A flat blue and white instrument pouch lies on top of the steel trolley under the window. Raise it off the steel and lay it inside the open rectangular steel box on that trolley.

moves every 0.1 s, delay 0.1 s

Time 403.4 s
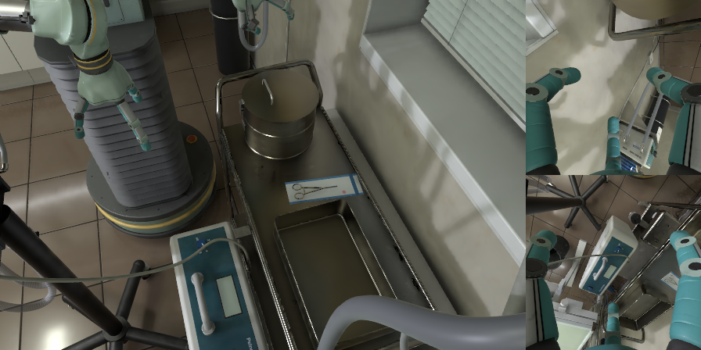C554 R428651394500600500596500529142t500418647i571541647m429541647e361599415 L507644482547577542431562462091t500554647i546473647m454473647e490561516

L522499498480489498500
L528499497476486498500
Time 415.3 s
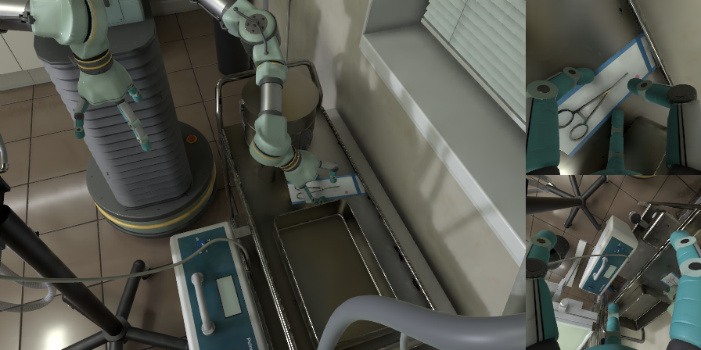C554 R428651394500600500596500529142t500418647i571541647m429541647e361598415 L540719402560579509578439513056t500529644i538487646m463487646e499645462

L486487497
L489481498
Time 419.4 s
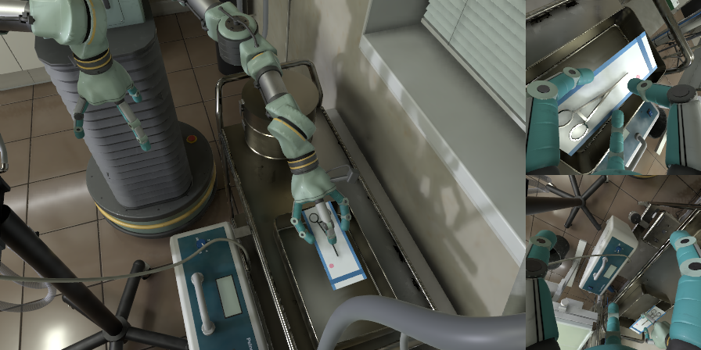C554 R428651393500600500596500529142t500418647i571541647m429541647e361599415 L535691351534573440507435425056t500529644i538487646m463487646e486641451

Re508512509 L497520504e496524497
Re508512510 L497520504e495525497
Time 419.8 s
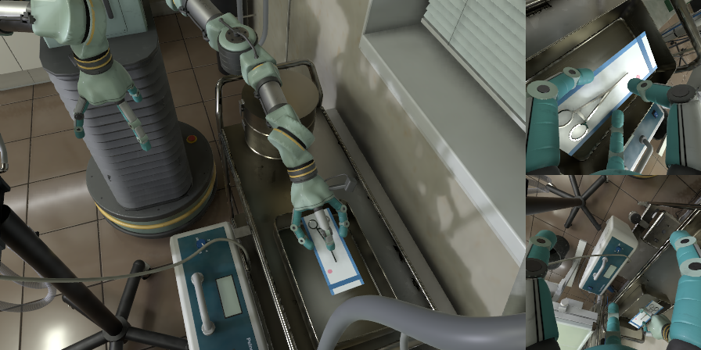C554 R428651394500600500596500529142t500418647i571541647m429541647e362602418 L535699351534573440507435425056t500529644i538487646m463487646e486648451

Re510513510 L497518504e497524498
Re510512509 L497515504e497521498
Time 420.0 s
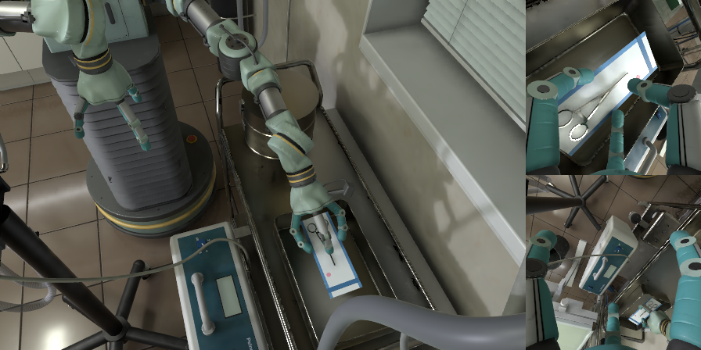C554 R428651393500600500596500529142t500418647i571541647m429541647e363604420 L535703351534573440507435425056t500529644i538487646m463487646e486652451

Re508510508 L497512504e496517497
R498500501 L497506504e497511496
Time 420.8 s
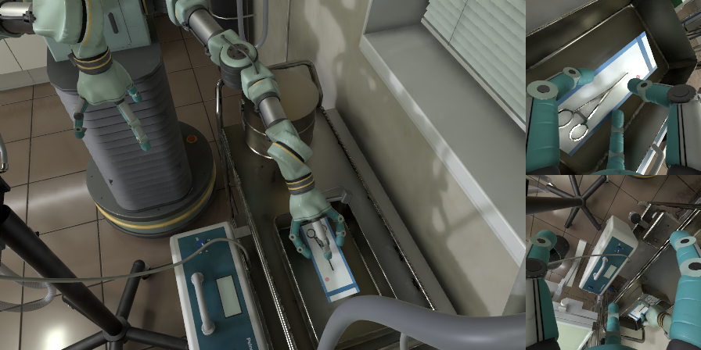C554 R428651393500600500596500529142t500418647i571541647m429541647e365607422 L535709351534573440507435425056t500529644i538487646m463487646e486658451

L497502504
L497507504
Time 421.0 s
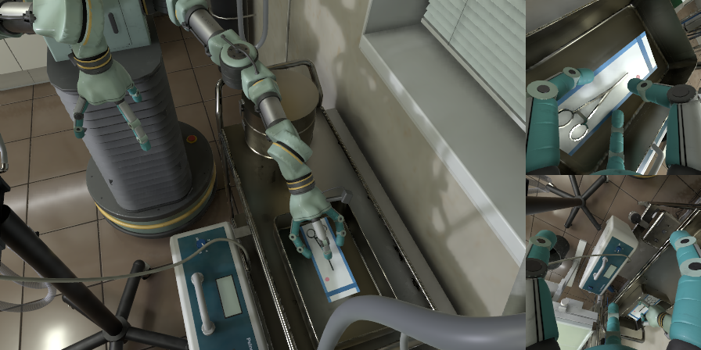C554 R428651393500600500596500529142t500418647i571541647m429541647e365607422 L535709351534573440507435425056t500529644i538487646m463487646e486658451

L497511504
L496512504
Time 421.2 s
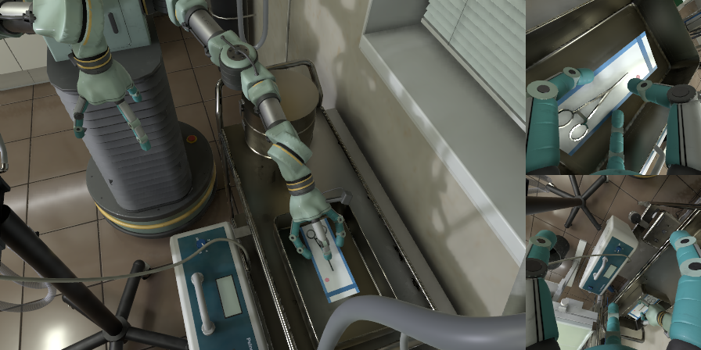C554 R428651393500600500596500529142t500418647i571541647m429541647e365607422 L535710351534572440507435425056t500529644i538487646m463487646e486659451

L497510505
L496508504
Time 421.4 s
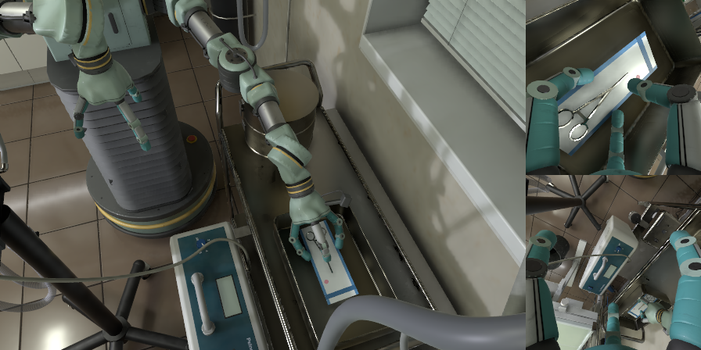C554 R428651393500600500596500529142t500418647i571541647m429541647e365607422 L535713351534573440507435425056t500529644i538487646m463487646e485661450

L497506504
L496504504
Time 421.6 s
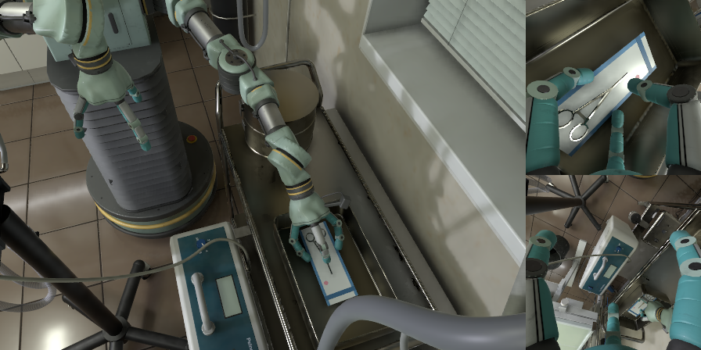C554 R428651393500600500596500529142t500418647i571541647m429541647e365607422 L535714351534572440507435425056t500529644i538487646m463487646e485662450

L497502504
hold
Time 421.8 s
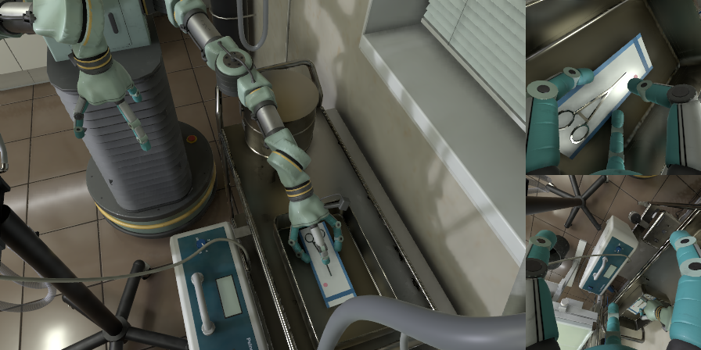C554 R428651393500600500596500529142t500418647i571541647m429541647e365607422 L535716351534573440507435425056t500529644i538487646m463487646e483663449

hold
Lm519503495
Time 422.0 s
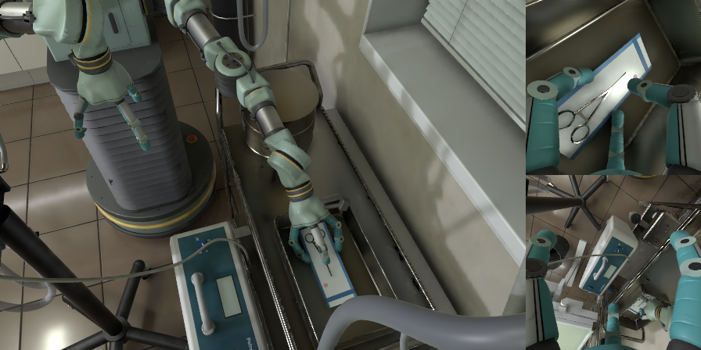C554 R428651393500600500596500529142t500418647i571541647m429541647e365607422 L535716351534572440507435425056t500529644i538487646m463487646e482663449

hold
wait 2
Lt500502500i485505496m515505496
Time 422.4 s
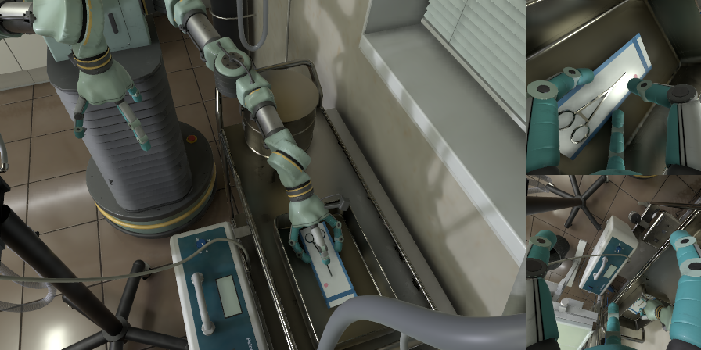C554 R428651393500600500596500529142t500418647i571541647m429541647e365607422 L535716351534573440507435425056t500529644i538487646m463487646e482663449

Lt500509502i493500499m506500499
Lt500517502i503494500m496494500
Lt500517502i506492500m493491500
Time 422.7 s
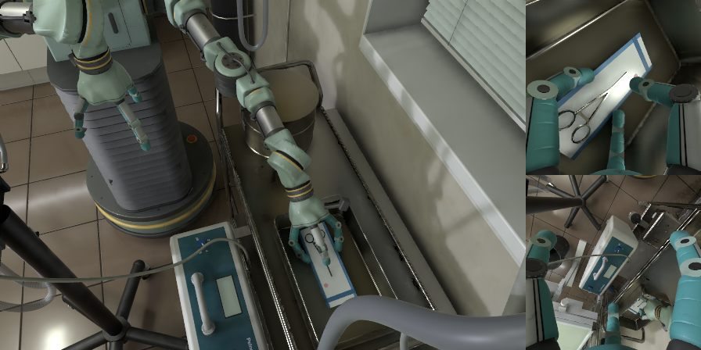C554 R428651393500600500596500529142t500418647i571541647m429541647e365607422 L535716351534573440507435425059t500534645i538487646m463488646e482663449

Li507491500m492490500
Li503493501m491489501
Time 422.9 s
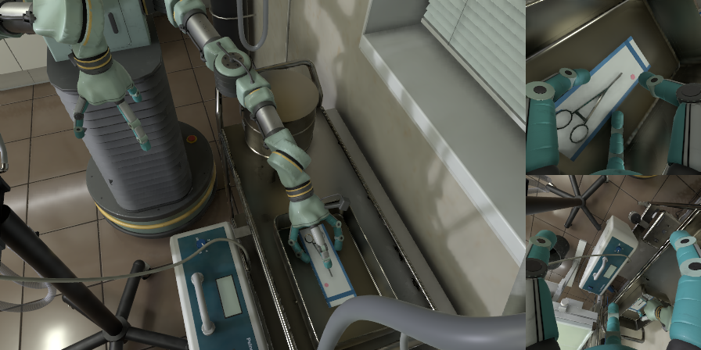C554 R428651393500600500596500529142t500418647i571541647m429541647e365607422 L535716351534572440507434425072t500545646i541481646m462485646e482663449

Lm492488501
Lm492488501
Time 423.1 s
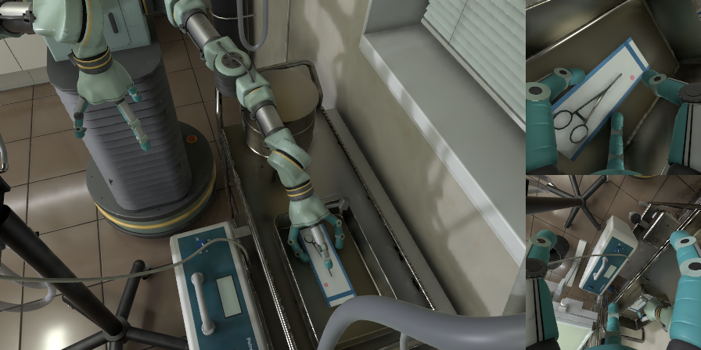C554 R428651393500600500596500529142t500418647i571541647m429541647e365607422 L535715351534572440507434425077t500548646i543477647m460483646e482663449

L497496504m492487501
L497488505m492486501
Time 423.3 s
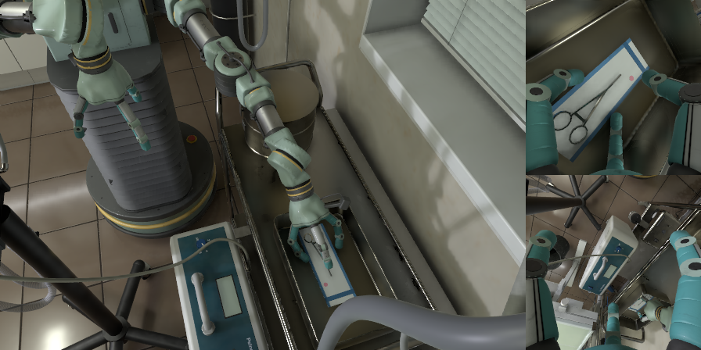C554 R428651393500600500596500529142t500418647i571541647m429541647e365607422 L535715351534572440507434425078t500548646i542476647m460482646e482663449

L497477505m492485501
L497467505m494488500
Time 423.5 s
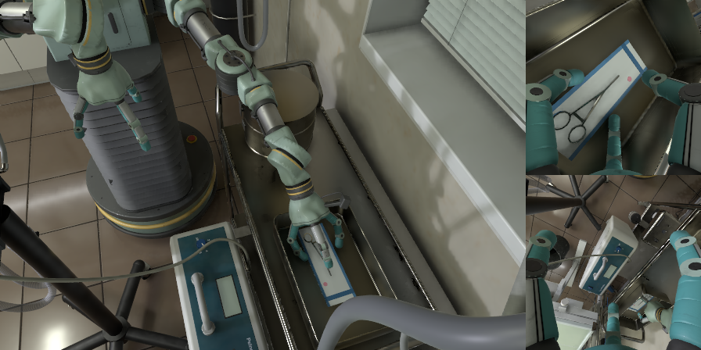C554 R428651393500600500596500529142t500418647i571541647m429541647e365607422 L535712351534573440507435425085t500548646i542475647m454471647e486661451

L497456504m500498500
L496448505m504506500
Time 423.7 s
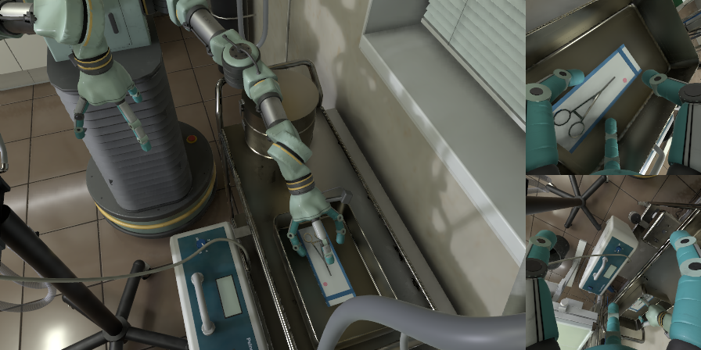C554 R428651393500600500596500529142t500418647i571541647m429541647e365607422 L535706351534572440507435425087t500548646i542475647m452467647e489656452

L494444508m505508500
L491443513m504507500
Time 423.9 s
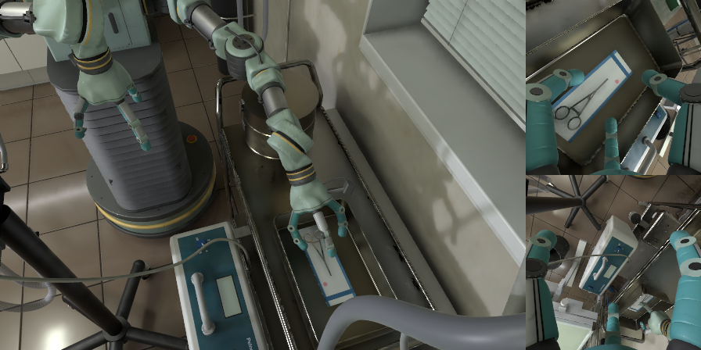C554 R428651393500600500596500529142t500418647i571541647m429541647e365607422 L535699351534572440507435425085t500548646i542475647m455471647e490654453

L490449516
L490457517
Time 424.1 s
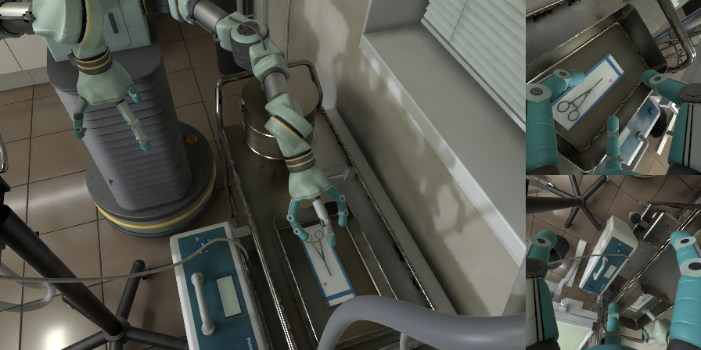C554 R428651393500600500596500529142t500418647i571541647m429541647e365607422 L534689353535572440507434425082t500548646i542475647m457475647e493647456

L492470513
L495483508
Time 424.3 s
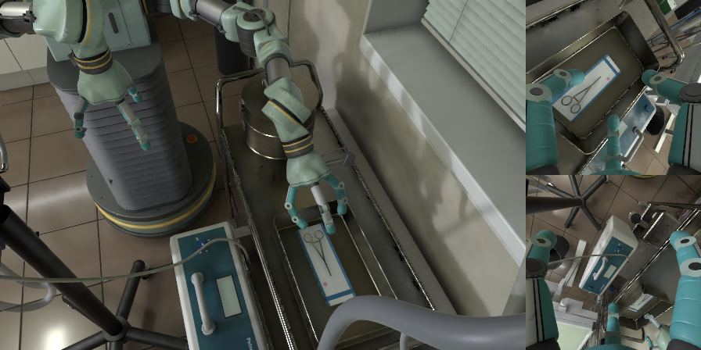C554 R428651394500600500596500529142t500418647i571541647m429541647e365607422 L532682356535572440507434425081t500548646i542475647m457476647e497642460

hold
hold
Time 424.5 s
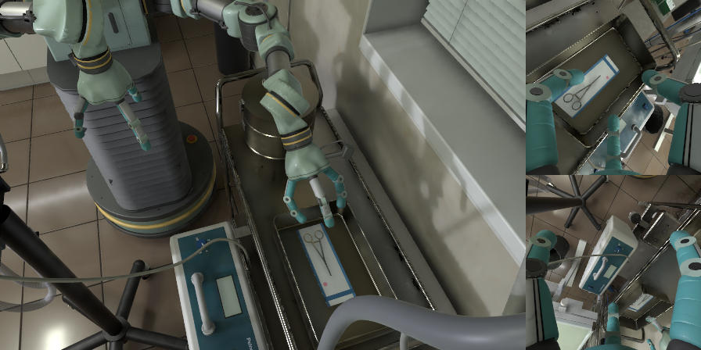C554 R428651393500600500596500529142t500418647i571541647m429541647e365607422 L532680357534572440507435425081t500548646i542475647m457476647e499639462

L498498501
hold
R498499502
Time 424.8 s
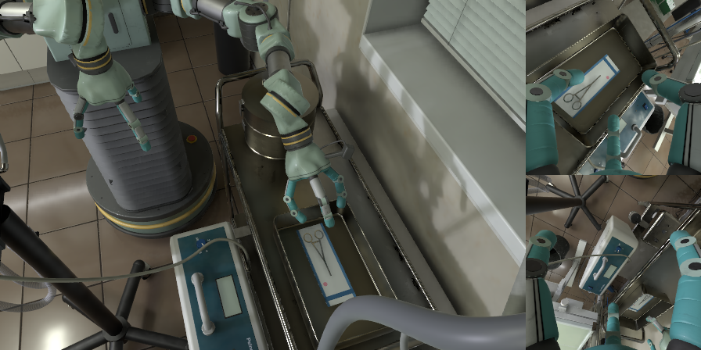C554 R428651393500600500596500529142t500418647i571541647m429541647e365607422 L532680357534572440507435425081t500548646i542475647m457476647e499639462

hold
L497497502
hold
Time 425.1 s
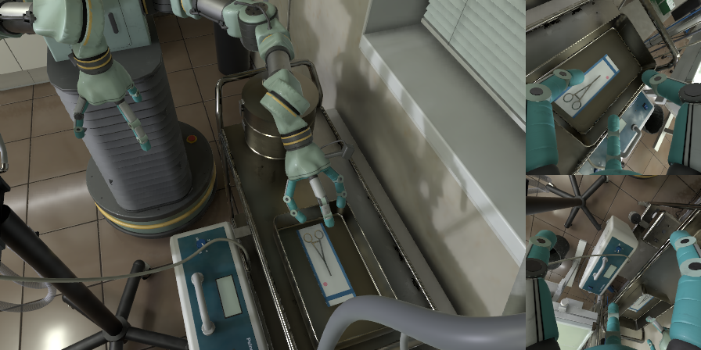C554 R428651393500600500596500529142t500418647i571541647m429541647e365607422 L532679357534572440507435425081t500548646i542475647m457476647e499639462

hold
hold
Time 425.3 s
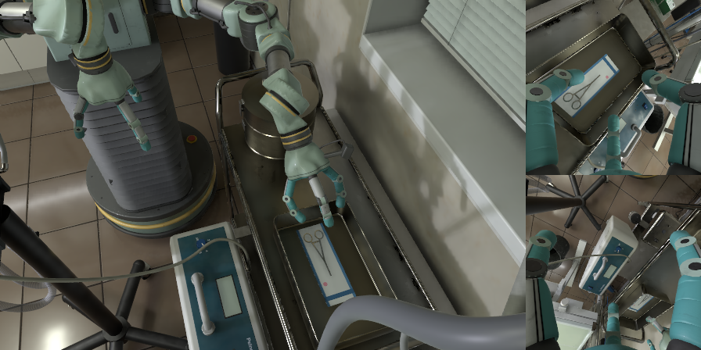C554 R428651393500600500596500529142t500418647i571541647m429541647e365607422 L531679357534572440507435425081t500548646i542475647m457476647e499639462

hold
hold
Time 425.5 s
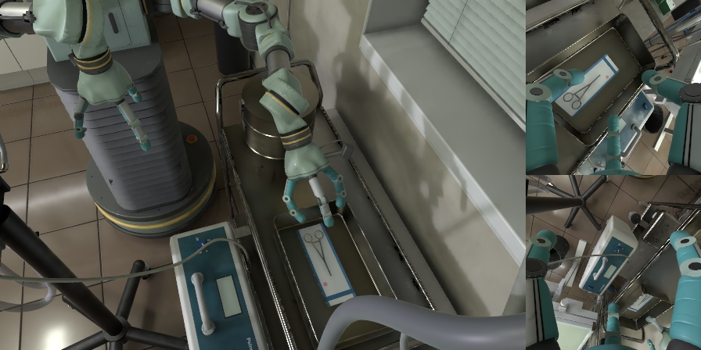C554 R428651393500600500596500529142t500418647i571541647m429541647e365607422 L531679357534572440507435425081t500548646i542475647m457476647e499639462

hold
hold
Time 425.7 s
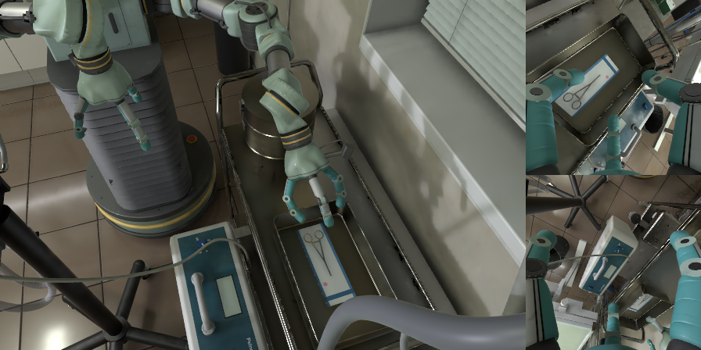C554 R428651393500600500596500529142t500418647i571541647m429541647e365607422 L531679357534572440507435425081t500548646i542475647m457476647e499639462

hold
hold
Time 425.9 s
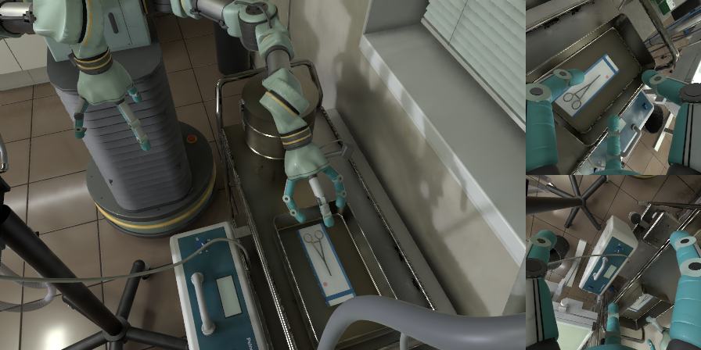C554 R428651393500600500596500529142t500418647i571541647m429541647e365607422 L531679357534572440507435425081t500548646i542475647m457476647e499639462

done
